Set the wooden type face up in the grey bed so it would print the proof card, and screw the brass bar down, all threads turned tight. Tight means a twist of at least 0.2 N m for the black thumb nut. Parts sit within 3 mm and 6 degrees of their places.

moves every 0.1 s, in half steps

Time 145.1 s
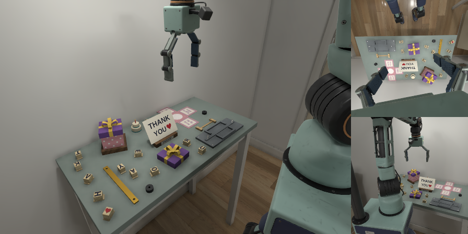C532 R504557399499600500445500416138e561463336

hold
B504502494
B516508480
B530515463
B542520449
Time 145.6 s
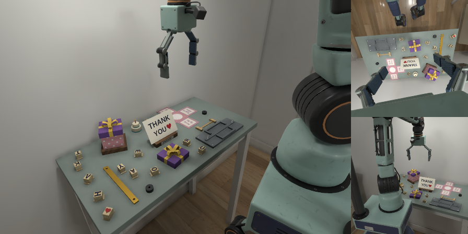C532 R501557406499600500439500421138e555463338

B547522442
B545521444
B536517454
B524512469
hold
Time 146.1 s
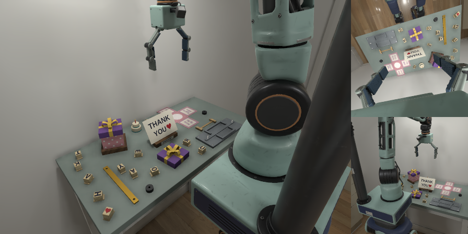C532 R494557423499600500427500432138e534463348

hold
hold
hold
hold
hold
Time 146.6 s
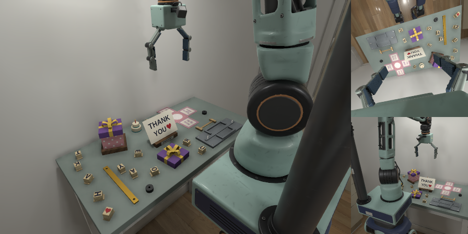C532 R495557422499600500427500432138e534463347

R498500499500502500460
R484502497500508500460
R468504494500518500460
R442514486499532502460
R420524482499544502460
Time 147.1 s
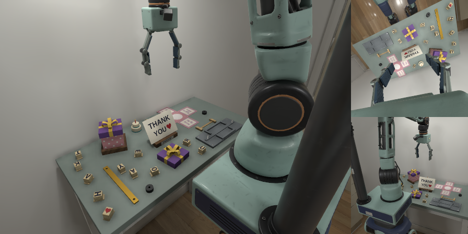C532 R486559420499600500416499446095e531464348

R404536479497552501460
R397542478497556501460
R397544478498556504460
R398544477498556504472
R398548477498558504500
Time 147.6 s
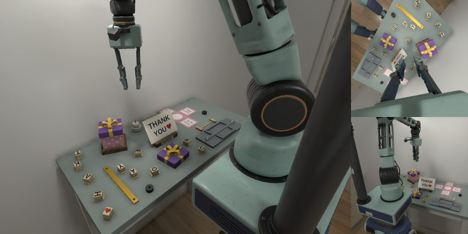C532 R458571414497600498400497497031e512470350

R397550478499558502500
R397552478497556501500e419546493
R397554478496556503500e420554491
R397556478496558503500
R398554477496556503500
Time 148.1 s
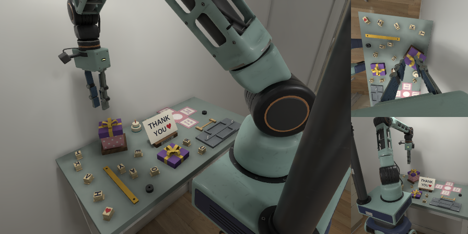C532 R429586407496600496413498549031e489484349

R402558478496554503500
R409568482498552504500
R427584486498542504500
R443598489499532502500
R455596492499526502500
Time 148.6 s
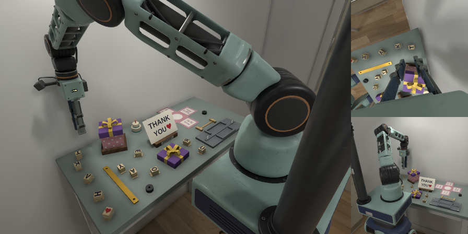C532 R409608402494600496439500579031e473503349

R461586495498522504500
R473566496499516502500
R483550499499508502500
R492532498501504503500
R499520502
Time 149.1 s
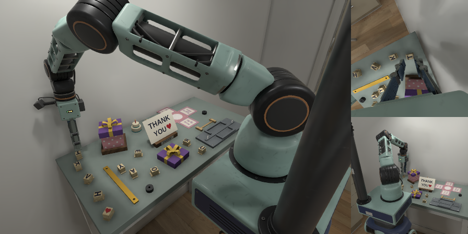C532 R403623401493600496447500585031e467515351

R502514501
R502510501
R499506502
hold
R500502500
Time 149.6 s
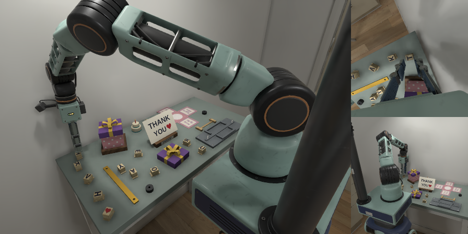C532 R403625402493600496447500585031e466516351

hold
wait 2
R497508501
R497520501e491518500
R497528501
R498528499
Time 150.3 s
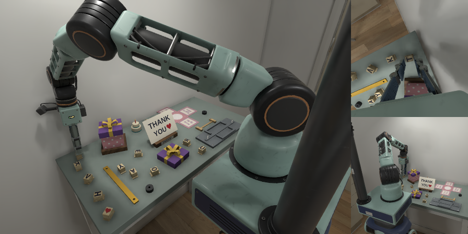C532 R403628402493600496447500585031e465519351

R500522500
R500512500
R500506500
hold
hold
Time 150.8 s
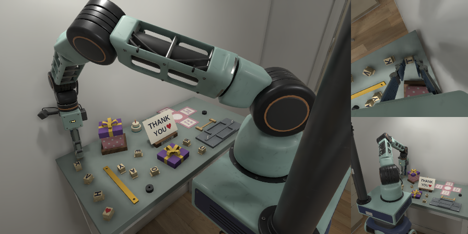C532 R403632402493600496447500585031e464521352

R502500501500502500469
hold
hold
hold
hold
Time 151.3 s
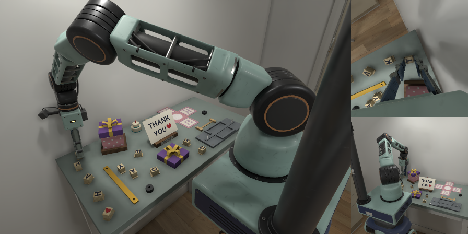C532 R403632402493600496448500585031e464521352

hold
hold
hold
hold
hold
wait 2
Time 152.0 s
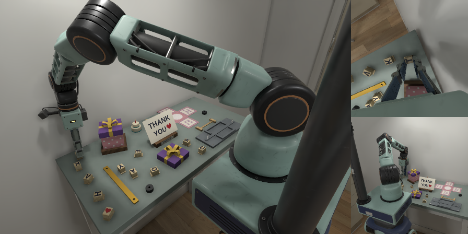C532 R403632402493600496448500585023e464521352

R498474499
R500448500
R502430501500498500500
R508424502498494499500
R526410501501482498500
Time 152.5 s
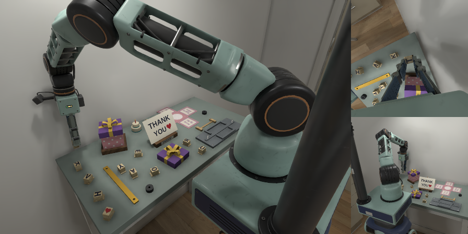C532 R404616402492600496445500583023e468513351

R548398505501470498500
R557388505501464498500e546422486
R564392510502462496500
R581422511504450497500
R603458515504436497500
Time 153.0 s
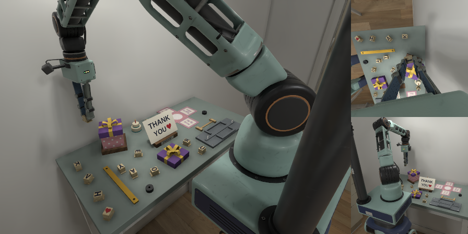C532 R420591404494600496420498560023e481491347

R615484519502428496500
R618496522500426496500
R617502524500426496500
R619502525502424496500
R619504525502424496500
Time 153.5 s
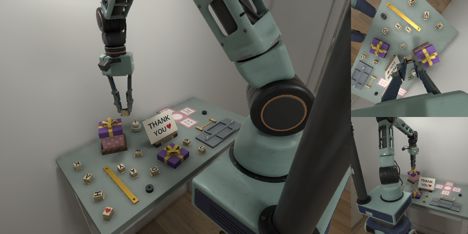C532 R452590410499600497400498495023e499477352

R617506528500424496500
R615508532497424496500
R617508533497424496500
R614508534497424496500e542486518
R612510535497424496500e535492519
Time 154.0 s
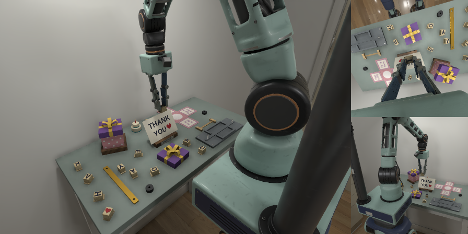C532 R484592419503600497429500430023e514470358

R610516538497426496500
R609524540497426496500
R607536539495428497500
R603544540495430497500
R599548542495430496500
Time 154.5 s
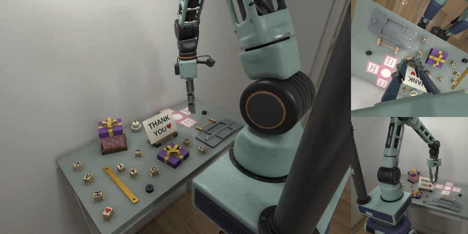C532 R514600430507600497489498401023e522471369

R599546542495430496500
R600546545495430497500
R600546547494432499500
R589544542494438499500
R578540537495444497500
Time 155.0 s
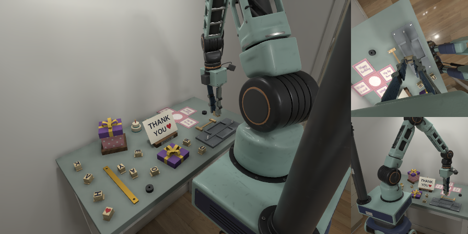C532 R541613442511599497550492414023e531478386

R555532528497460496500e518522537
R535528519498476499500e509518528
R515524509500488500500
R504520502
R500514500
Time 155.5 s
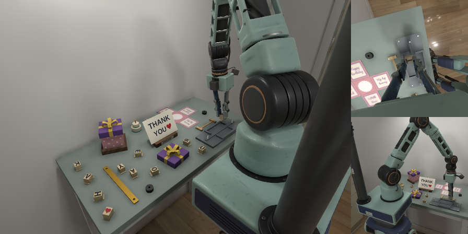C532 R549621447513599498567490427023e534483394

R500510500
hold
R500502500
hold
hold
hold
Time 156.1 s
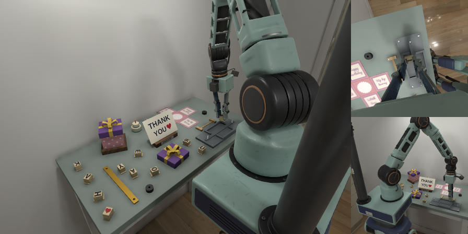C532 R549622447513599498567490427023e534484394

R497510501501500498500
R496522503
R498526504
R499522502
R500518500
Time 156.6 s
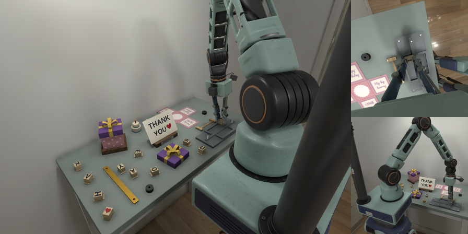C532 R549627447514599498567489427023e533487397

R500514500
R500506504
R500502504
R501504503505498504500
R503508499509498509500
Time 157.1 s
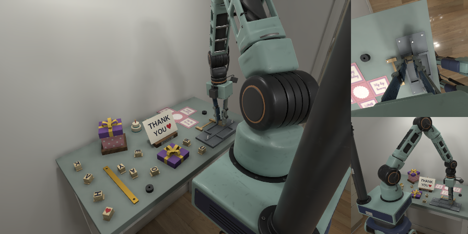C532 R549629448512599501568493427023e534488399

R501506498509500509500
R501508498507500508500
R501508498505500504500
hold
hold
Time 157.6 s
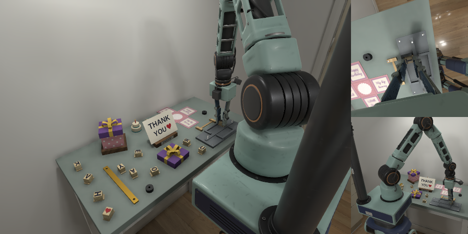C532 R550629447507600506568500426023e539485398

R500506500498500499510
R500506500498500499508
hold
R500500500500500500500
R500496500500500500504
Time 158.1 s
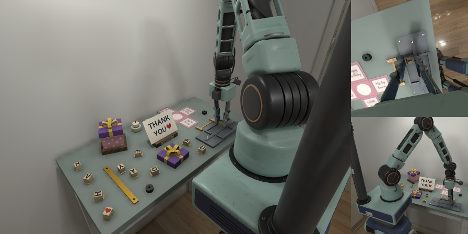C532 R550630447507600506568499426031e539486398

R500476500
R497454496
R480456482500494500500
R457468464498488499500
R436472448497484501500
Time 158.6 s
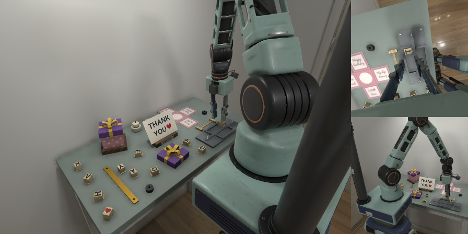C532 R543620442507600505572499431035e537480390

R422470435497478501500
R416470430497476501500e467468438
R412472428496476500500e469472439
R411478425496476500500
R414482424496476500500
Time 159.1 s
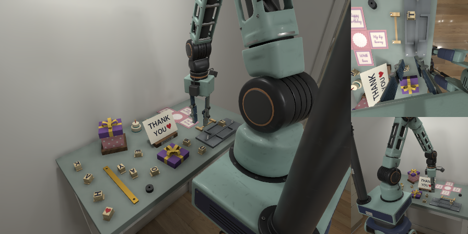C532 R522614424506600505585498447035e530471373

R412486423496476500500
R411490425496476503500
R411494427496476503500
R411496425496476503500
R410498424496476503500
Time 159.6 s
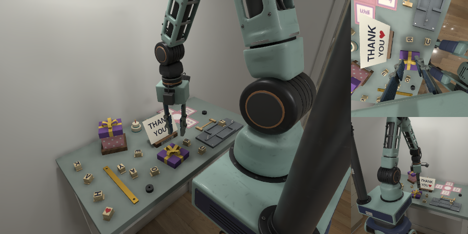C532 R495611401504600504595498470035e525468363

R411500425496476500500
R411504425496476500500
R411506427496476503500
R411508425496474503500
R411510425496474503500e455514483
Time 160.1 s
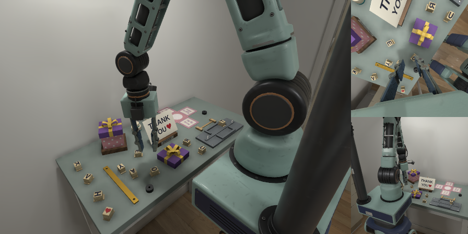C532 R471612380503600502600497494035e515470358

R410512424496476503500
R411514425498476504500
R412518428498476504500
R412520428496476503500
R421520434496478503500
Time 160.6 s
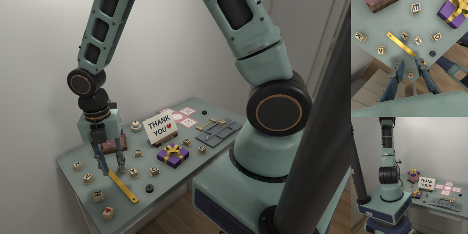C532 R447617360501600500599498516035e501477354

R431520441498482504500
R452520457499486502500
R470520475499490502500
R485520489
R495518496
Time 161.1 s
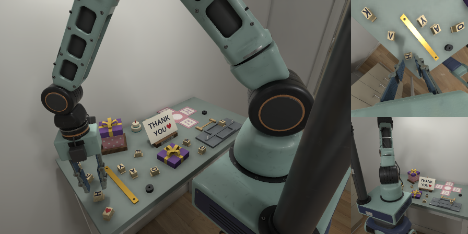C532 R437622351501600500597499526035e491483351

R500514500
R501510503
R501506503
hold
R500502500
hold
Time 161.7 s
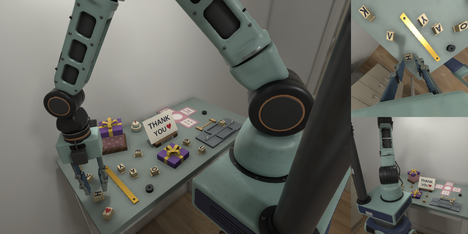C532 R437624351500600500597500525035e490484352

hold
hold
R498510499
R496522498500502500500
R496530498
R498530499
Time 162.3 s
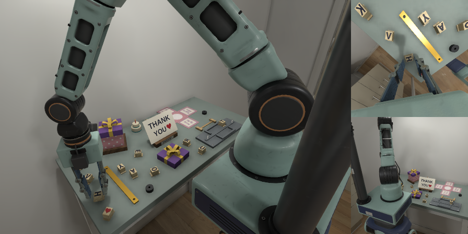C532 R437628351500600500597500525035e487487352

R500524500
R500514500
R500506500
hold
hold
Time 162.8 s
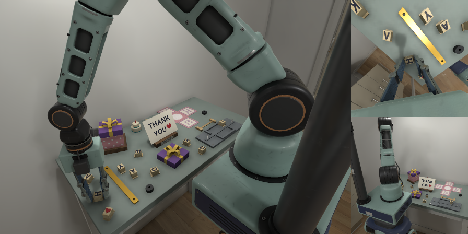C532 R437632351500600500597500525035e485489352

R500500500500500500465
hold
hold
hold
hold
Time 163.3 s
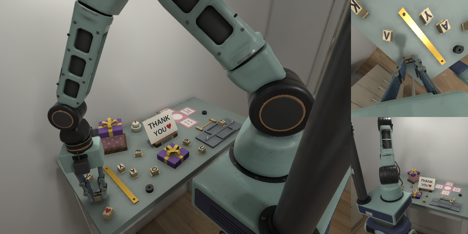C532 R437632351500600500597500525023e485489352

hold
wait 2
R500474500e514484489
R500448500
R505436503500502500500
R513440510500504500500
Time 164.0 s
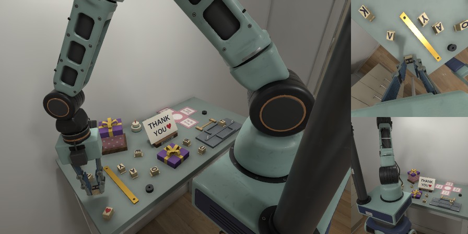C532 R437623351500600500597500524023e490483351

R539452534498512499500
R569466559499520497500
R585472573497524496500
R589472575497524496500
R589476575499524497500
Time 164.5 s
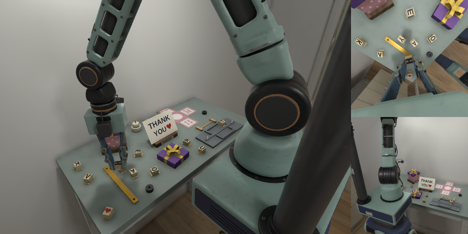C532 R455613367500600498600500507023e507474356

R590480576500526496500
R590484576500526496500
R590488577499524497500
R590492576499524497500
R589496575500526496500
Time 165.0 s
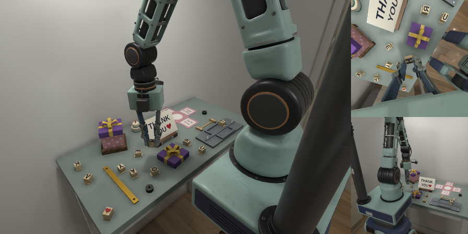C532 R480609388502600497599498483023e521469360

R589498575500526496500e522498515
R590500576500526496500
R590500576500526496500
R590504577500524496500
R588508577500524496500
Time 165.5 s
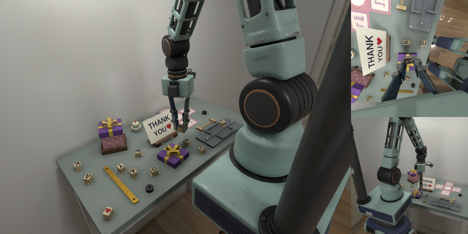C532 R504609409503600495591495459023e528469367

R588512577500526496500
R590516576500526496500
R590516576501524494500
R589518575503524495500
R587520574502524496500
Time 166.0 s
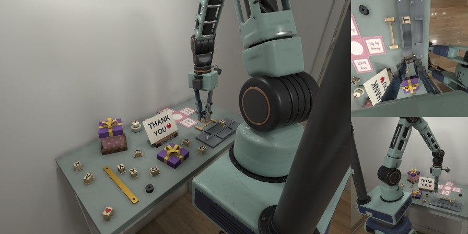C532 R529613430506600493579491439023e533475381

R580520569502522496500e511532552
R571520560502520496500
R550522544502514496500
R532522526502510496500
R515520511
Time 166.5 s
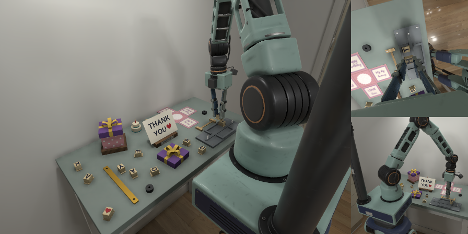C532 R545618444507599492568489428023e536482393

R503518504
R498514499
R498510499
R498506499
R500504500
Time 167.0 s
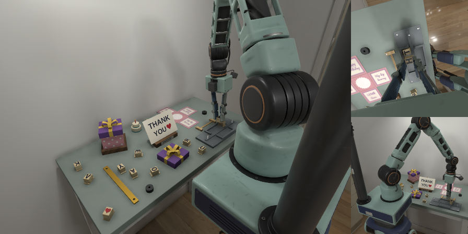C532 R546622444507599492567489427023e535484395

hold
hold
hold
R500508500499500502500
R500516500
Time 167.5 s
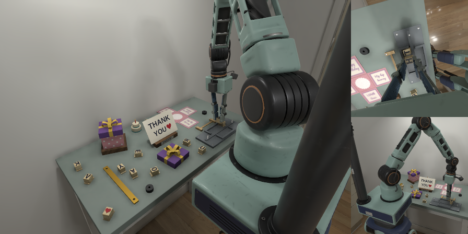C532 R546623444507599492567490427023e536485396

R500522500
R500522500
R500518500
R500512500
R501506503
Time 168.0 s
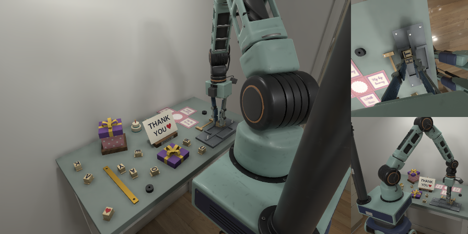C532 R546628444506599492567490427023e536488399

R501504507
R501504503505500504500
R502506501509500509500
R501506498511500510500
R501508498509500509500
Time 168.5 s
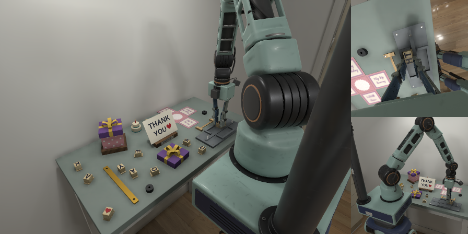C532 R547630445501600499568499426023e541487399

hold
R500504500
hold
hold
R500504500500500500510
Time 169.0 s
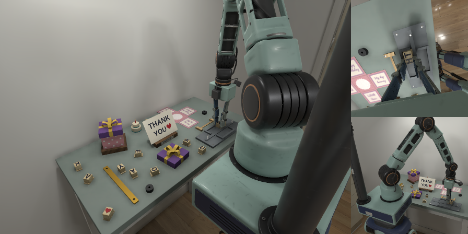C532 R547630444500600500568500426023e542486398

R500504500500500500508
hold
R500500500
hold
R500482500
R500458500
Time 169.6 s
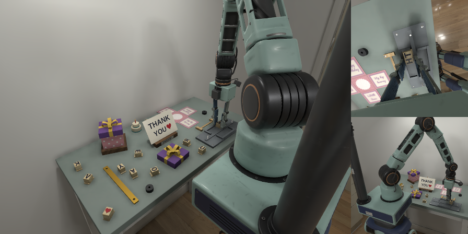C532 R547629445500600500568500426031e542485398

R485454489500514500500
R468464474500536500500
R445468457501560498500
R427466444499580497500e433468440
R414466433498592499500e430470432
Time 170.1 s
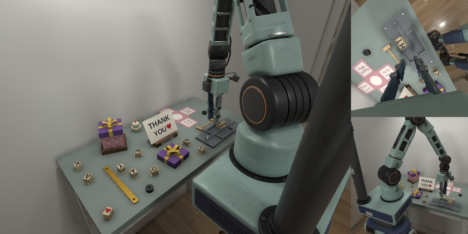C532 R536618436500600500532500405031e533477385

R408468428500600500500
R407472425500604500500
R404478426498604499500
R404488426498604499500
R402494425500606500500
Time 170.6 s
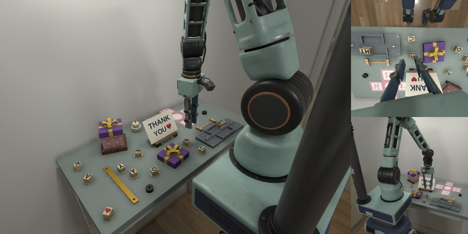C532 R510611415500600500440500420031e518471364

R403498424500606500500
R402502425500606500500
R404504426500606500500e445512428
R404504426500606500500e445516424
R405510424499604502500e446522426
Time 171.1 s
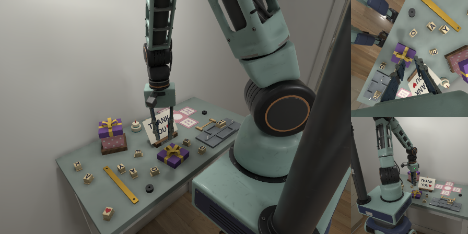C532 R484612395501600500400501508031e504473344

R406520427501602503500
R416528434502592501500
R425530443502580501500
R445530457499560502500
R466526473499538502500
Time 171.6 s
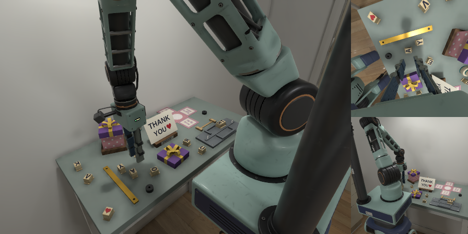C532 R463619378501600500436500577031e490483327

R484524488499520502500
R495520496499508502500
R500514500
R500510500
R500508500
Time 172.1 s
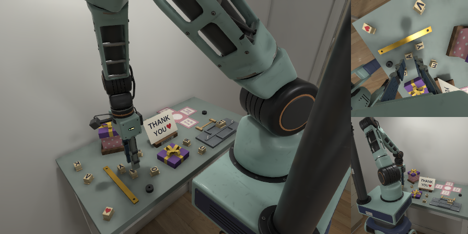C532 R460624376500600500444500583031e486486326

hold
hold
R500500500
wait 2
R501510498
R499522497
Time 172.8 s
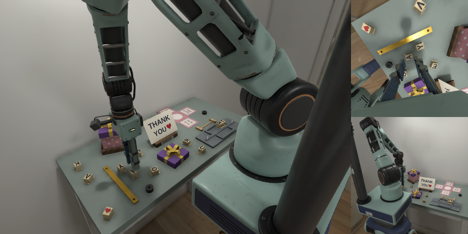C532 R460624376500600500443500582031e485487327

R498532499500502500500
R498532499
R500524500
R500514500
R500506500
